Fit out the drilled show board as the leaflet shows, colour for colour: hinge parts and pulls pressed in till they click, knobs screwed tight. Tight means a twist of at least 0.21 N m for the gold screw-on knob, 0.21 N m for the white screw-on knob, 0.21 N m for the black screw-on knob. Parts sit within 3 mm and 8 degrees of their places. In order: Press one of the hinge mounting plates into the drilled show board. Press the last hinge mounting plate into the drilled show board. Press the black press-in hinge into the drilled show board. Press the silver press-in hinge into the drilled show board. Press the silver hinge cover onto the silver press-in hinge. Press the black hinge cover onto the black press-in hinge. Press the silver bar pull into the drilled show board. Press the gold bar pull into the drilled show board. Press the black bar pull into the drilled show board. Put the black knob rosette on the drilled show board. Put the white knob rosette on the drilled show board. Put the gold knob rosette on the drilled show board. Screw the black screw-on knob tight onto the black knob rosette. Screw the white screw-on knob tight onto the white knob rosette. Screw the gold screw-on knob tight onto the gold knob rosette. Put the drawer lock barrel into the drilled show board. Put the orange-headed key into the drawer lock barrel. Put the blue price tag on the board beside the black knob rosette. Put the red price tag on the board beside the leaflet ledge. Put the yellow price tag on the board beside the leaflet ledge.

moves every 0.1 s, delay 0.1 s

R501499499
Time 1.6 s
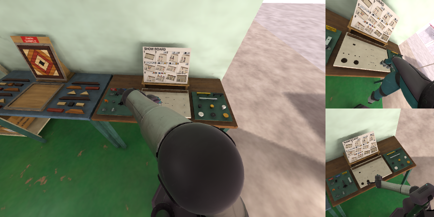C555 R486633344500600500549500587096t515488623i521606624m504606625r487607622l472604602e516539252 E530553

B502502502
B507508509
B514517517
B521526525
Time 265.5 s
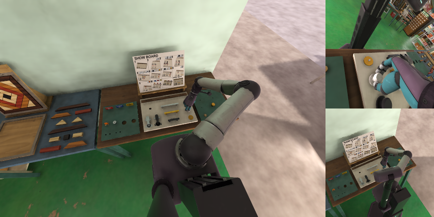C562 R559705363501600500429500429026t515525624i524565625m506567625r490541559l479539553e603600319 E488560

R498499500500571501500r500501498l500501499
R498499500500571501500
R498499500501572500500
R498499500501572500500
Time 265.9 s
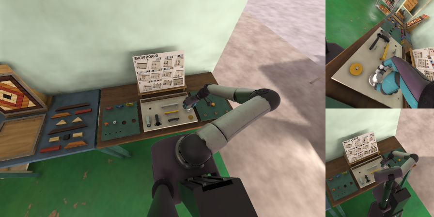C562 R558705364500600499400500500026t515524624i524564625m506566625r490542557l478540552e611594305 E488560

R499499500501572500500t500510498i500497499m500497499r500501499l500501499
R499499501501572501500t500511498
R499499501501571500500t501513498i499497499m500496499
R499499501501571500500t502514497i499497499m500496498
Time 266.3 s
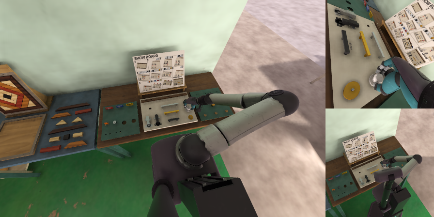C562 R558705364500600499430500572026t514524624i524563625m506566625r490543556l478541551e609584302 E488560

R500499501501571499500e472483536
R501499501501571499500
R501500500500571498500e472505544
R501500500499571498500
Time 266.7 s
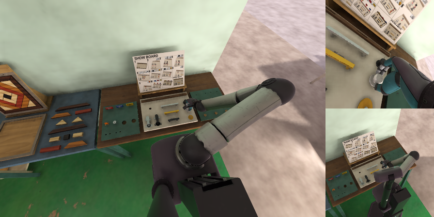C562 R558705365498600500502500600025t513524625i523563625m506565625r490543556l478542551e601581313 E488560

R501500499499571498500t504514497e473521544
R501499499499571498500
R501500499499571498500e478530536
R500500499499571499500
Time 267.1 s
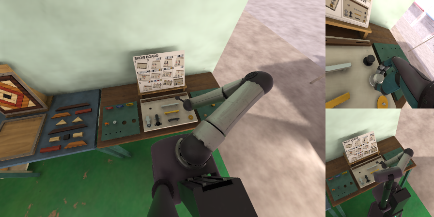C562 R559705365499600501573500569025t514524624i523563625m506566625r490543556l478542551e594587325 E488560

R500500499499571499500e485533525
R499499499499571499500
R499499499499571500500e495534513
R499499499499572500500
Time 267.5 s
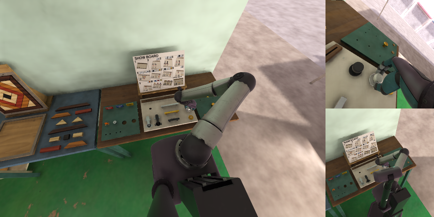C562 R560705364500600501600500497025t515524624i523563625m506566625r490543556l478542551e590597331 E488560

R499500499499572500500
R499500499500572500500
R499500499500571501500e512527493
R499500499500571501500
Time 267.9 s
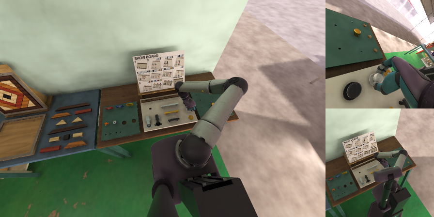C562 R560705364501600500568500427025t515525624i524564625m506566625r490543556l478542551e592606331 E488560

R499500499500572501500
R499499499500572501500
R499500499500567501500t500513497e527516473
R499500499500559501500
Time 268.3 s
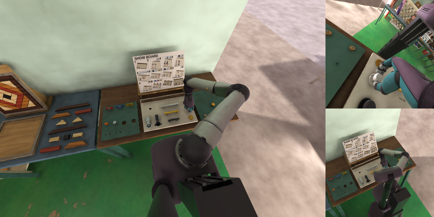C562 R559705363501600500496500400025t515525624i524564625m506566625r490543556l478542551e599612325 E488560

R499499500500544501500
hold
R499499500501513500500
R499500500501505500500
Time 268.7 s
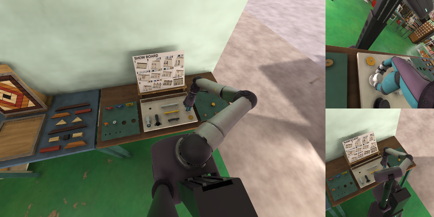C562 R559705363500600499452499412025t513525624i524564625m506566625r490543556l478541551e604614319 E488560

hold
Rt503513497
hold
R499499500500493500500t501507499i500498500m500497500
